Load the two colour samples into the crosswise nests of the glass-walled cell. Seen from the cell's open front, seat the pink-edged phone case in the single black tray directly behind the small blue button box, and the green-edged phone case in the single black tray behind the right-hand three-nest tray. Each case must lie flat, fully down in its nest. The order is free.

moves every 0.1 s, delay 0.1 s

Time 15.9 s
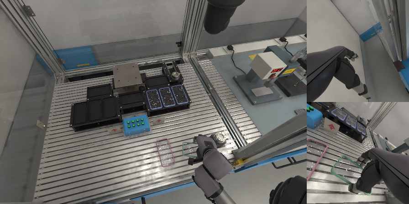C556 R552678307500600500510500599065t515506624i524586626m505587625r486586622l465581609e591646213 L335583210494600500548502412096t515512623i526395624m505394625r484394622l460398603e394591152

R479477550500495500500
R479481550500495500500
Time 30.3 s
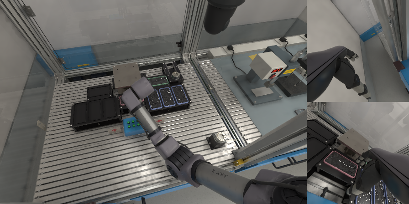C556 R484662369499600501484499599082t515498624i525595626m505596625r485595622l462594607e525639279 L335583210495600500548503412096t515512623i526395624m505394625r484394622l460398603e394591152

R547494482499507499500
R547494483499507500500
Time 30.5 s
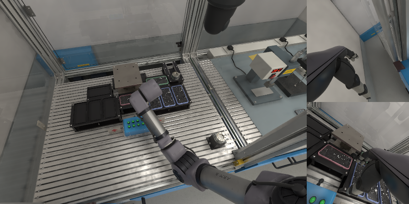C556 R494660365499600501489499599082t515498624i525595626m505596625r485595622l462594607e531643276 L335583210495600500548503412096t515512623i526395624m505394625r484394622l460398603e394591152

R546494484499507500500
R545494484499506499500
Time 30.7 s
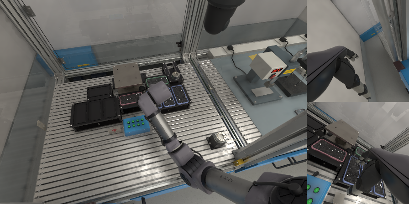C556 R506659361499600500495500600082t515498624i525595626m505596625r485595622l462594607e541648273 L335583210495600500548503412096t515512623i526395624m505394625r484394622l460398603e394591152

R543494484500506499500
R536495486500505499500
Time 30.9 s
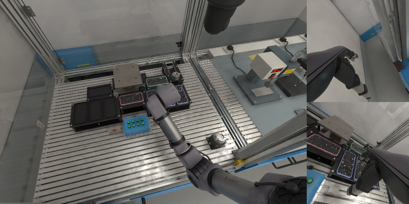C556 R513658358500600500498500600082t515498624i525595626m505596625r485595622l462594607e545650272 L335583210495600500548503412096t515512623i526395624m505394625r484394622l460398603e394591152

R527496490499504499500
R515498495499502500500
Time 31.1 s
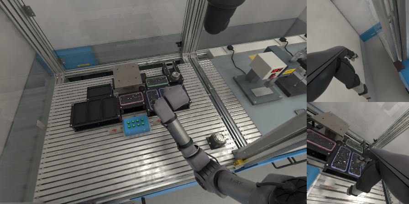C556 R521656355500600501502499600082t515498624i525595626m505596625r485595622l462594607e555651271 L335583210495600500548503412096t515512623i526395624m505394625r484394622l460398603e394591152

R507499498
hold
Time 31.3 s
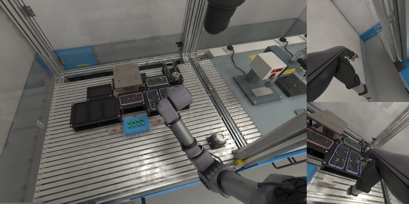C556 R522656354500600500503500600082t515498624i525595626m505596625r485595622l462594607e557652271 L335583210495600500548503412096t515512623i526395624m505394625r484394622l460398603e394591152

hold
hold
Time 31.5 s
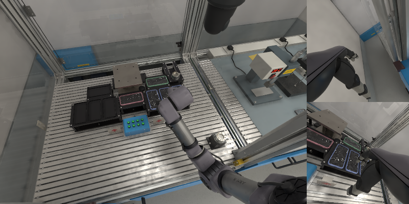C556 R523656354500600500503500600082t515498624i525595626m505596625r485595622l462594607e557652271 L335583210494600500548503412096t515512623i526395624m505394625r484394622l460398603e394591152

hold
hold
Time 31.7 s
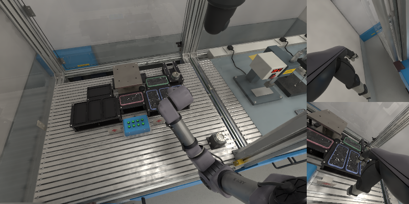C556 R523656354500600500503500600082t515498624i525595626m505596625r485595622l462594607e557652271 L335583210494600500548503412096t515512623i526395624m505394625r484394622l460398603e394591152

hold
hold
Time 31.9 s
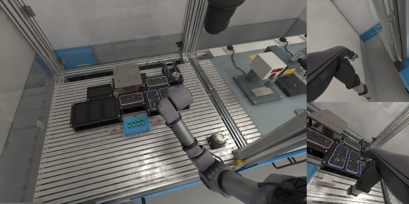C556 R522656354500600500503500600082t515498624i525595626m505596625r485595622l462594607e557652271 L335583210494600500548503412096t515512623i526395624m505394625r484394622l460398603e394591152

hold
hold
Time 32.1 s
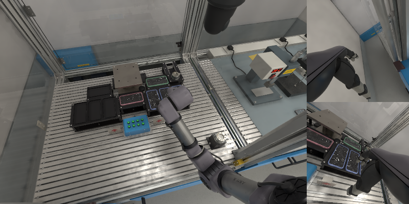C556 R522656354500600500503500600082t515498624i525595626m505596625r485595622l462594607e557652271 L335583210494600500548503412096t515512623i526395624m505394625r484394622l460398603e394591152

done
